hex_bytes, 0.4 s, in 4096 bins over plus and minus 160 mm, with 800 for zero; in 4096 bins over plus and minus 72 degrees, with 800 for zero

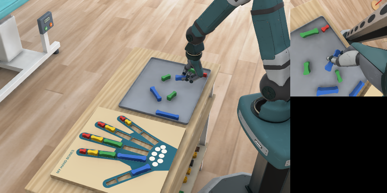R 160 941 1252, -59 80 13, 78 61 -16, 0, tips 49 44 120, 21 45 120, 5 41 64. Base. Camera 1001, 0 64 77, 100 0 0

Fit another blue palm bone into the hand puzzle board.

45C79784D80260255EFFF800800800800800800800800800800800800
